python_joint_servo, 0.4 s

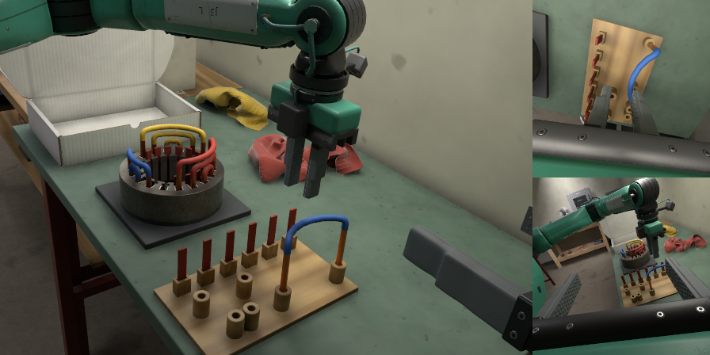R joints 26 35 15 121 -63 82 -22, 467 -247 316, 16 99 -7, 98 -16 -12, 110. L joints 96 22 -88 90 -84 95 69, 607 51 167, -2 1 -100, 3 -100 -1, 26. Torso joints 570. Camera 170 -353 496, 59 64 -48, 76 -64 9
right.servo_j([0.447, 0.602, 0.261, 2.119, -1.103, 1.439, -0.392])
right.gripper.move(0.110)
left.servo_j([1.674, 0.392, -1.540, 1.562, -1.465, 1.651, 1.206])
left.gripper.move(0.026)
torso.move(0.570)

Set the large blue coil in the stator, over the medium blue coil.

left.servo_j([1.655, 0.348, -1.544, 1.520, -1.484, 1.628, 1.149])
left.gripper.move(0.029)
